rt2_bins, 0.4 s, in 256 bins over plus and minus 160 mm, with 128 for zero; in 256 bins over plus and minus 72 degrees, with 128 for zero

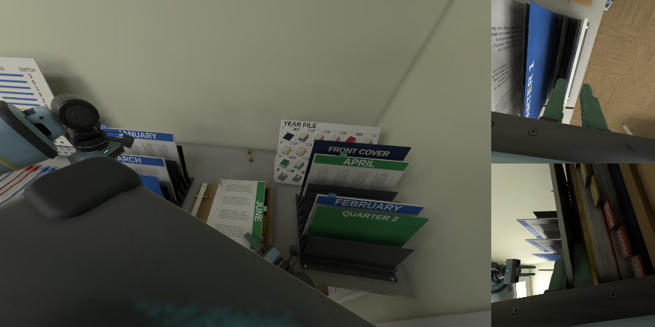R 322 156 65, 29 95 -7, 4 -8 -100, 5. L 191 537 280, -15 -6 -99, -91 -38 16, 21. Base. Head 30 45. Camera 102 41 681, 61 35 -71, 50 -87 0

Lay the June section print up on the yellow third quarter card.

0 128 128 128 128 128 128 255 118 146 113 128 128 128 207 128 128 128 128 128
